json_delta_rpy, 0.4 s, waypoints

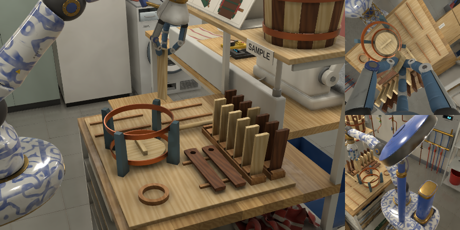R 557 57 1202, -19 19 -96, 92 37 -11, 6, tips 0 -19 147, 6 3 145, -6 3 145. Base. Camera 171 -1031 1565, 31 84 -44, 93 -36 -2

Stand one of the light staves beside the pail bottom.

{"arm": {"position": {"x": -3.3, "y": -6.2, "z": -50.7}, "rotation": {"roll": 1.3, "pitch": 1.3, "yaw": 0.5}, "grip": 0.00, "thumb": {"thumb_x": 0.0, "thumb_y": 20.0, "thumb_z": -10.0}, "index": {"index_x": -9.0, "index_y": -14.0, "index_z": -9.0}, "middle": {"middle_x": 8.0, "middle_y": -14.0, "middle_z": -8.0}}, "base": {"forward": 0.0, "left": 0.1, "turn_left": 0.0}}
